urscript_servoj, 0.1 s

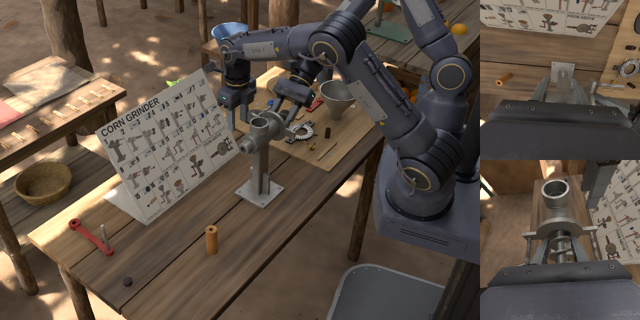R joints -1 40 12 110 55 23 62, 476 30 1015, 20 74 -64, 97 -26 0, 43. L joints -18 47 -6 72 -16 67 7, 568 108 1042, 0 0 -100, -25 -97 0, 43. Torso joints 593. Base. Camera 94 1148 1856, 32 -70 -64, -91 -41 -1
servoj([-0.0118, 0.7024, 0.2135, 1.9138, 0.9535, 0.3969, 1.0839]) # right
rq_move(156) # right
servoj([-0.3108, 0.8171, -0.1028, 1.2514, -0.2874, 1.1709, 0.1138]) # left
rq_move(154) # left
set_torso([0.593])
set_base([0.000, 0.000, 0.0000])

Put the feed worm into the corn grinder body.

servoj([-0.0175, 0.7070, 0.2177, 1.9083, 0.9572, 0.3929, 1.0868]) # right
rq_move(179) # right
servoj([-0.3108, 0.8167, -0.1027, 1.2523, -0.2874, 1.1703, 0.1139]) # left
